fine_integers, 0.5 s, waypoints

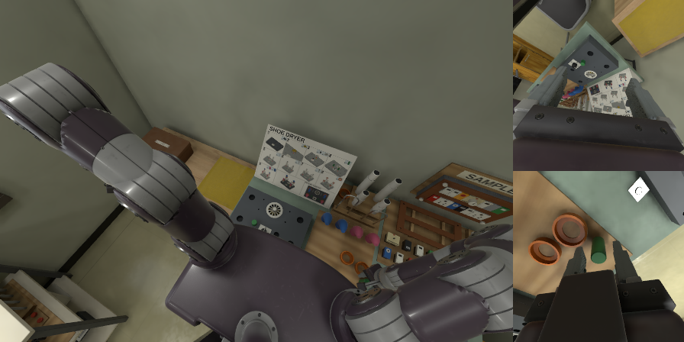R 247 -335 53, 0 0 -100, -62 -78 0, 45. L 145 435 353, 25 -37 -90, 82 57 -1, 94. Base. Camera 3 31 970, 47 24 -85, 45 -89 0
24691,-33522,5328,29648,-10334,47,4547,14465,43495,35304,12558,24130,-3030,9400,0,0,0

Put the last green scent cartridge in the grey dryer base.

24699,-33544,5269,29647,-10331,69,0,14406,43577,35293,12557,24159,-3028,9400,37,78,2
